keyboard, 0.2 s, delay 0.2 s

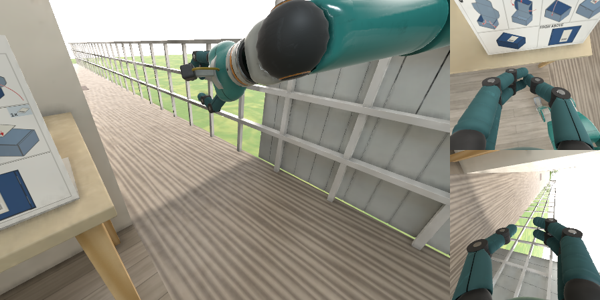R -52 79 410, -52 34 78, -18 -94 28, 26, tips 0 -22 145, 12 21 147, -12 21 146. L -408 44 -24, -23 89 40, 86 -1 51, 0, tips 0 6 145, 12 -3 146, -12 -4 146. Base. Head -46 30. Camera 1053, 0 50 87, 100 0 0

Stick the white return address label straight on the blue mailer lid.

B 6 -26 2.6
